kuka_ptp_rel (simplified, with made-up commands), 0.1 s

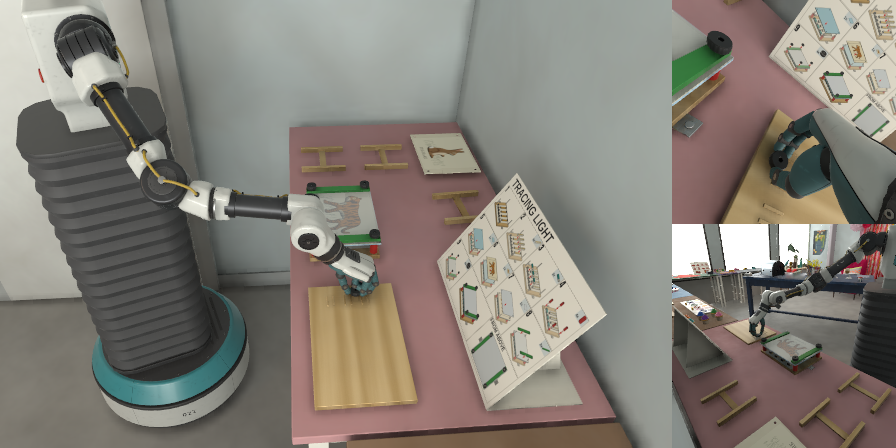R joints 15 48 59 49 -47 -4, 444 -646 29, 0 0 -100, 94 -34 0, 18, tips 15 29 124, 24 62 125, 7 62 125, -10 42 56, -22 41 51. Torso joints 446. Base. Camera 51 -1410 906, 32 71 -62, 91 -40 1

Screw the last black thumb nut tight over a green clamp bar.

PTP_REL {A1 -1.87, A2 1.13, A3 3.20, A4 0.29, A5 -0.78, A6 2.03}
GRIP(2.7)
